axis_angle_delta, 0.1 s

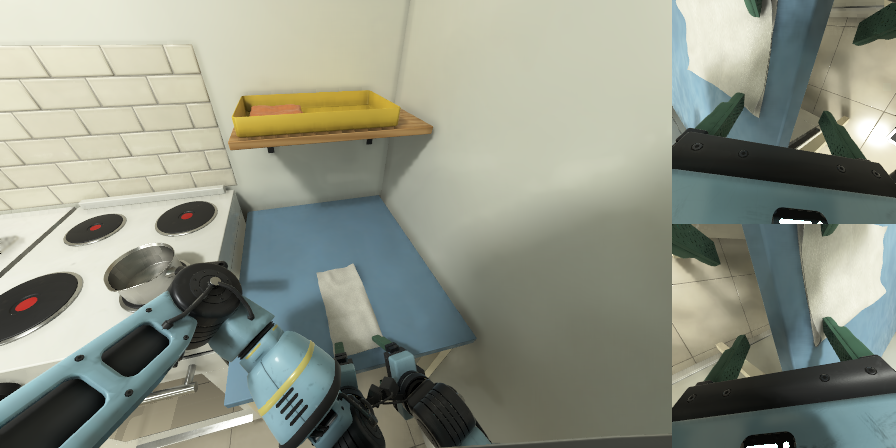R 356 -127 778, 65 25 -72, 71 14 69, 96. L 340 -30 785, 68 2 -73, -73 -13 -67, 98. Base. Head -3 40. Camera 155 -4 1400, 76 -4 -64, -5 -100 0

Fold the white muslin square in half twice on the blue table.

right position: 0.1 0.0 -0.2; rotation: 0.90 -0.40 -0.15 0.1; gripper: 9.6
left position: 0.2 0.0 -0.8; rotation: -0.05 -1.00 0.00 1.0
base: 0.0 0.0 0.0
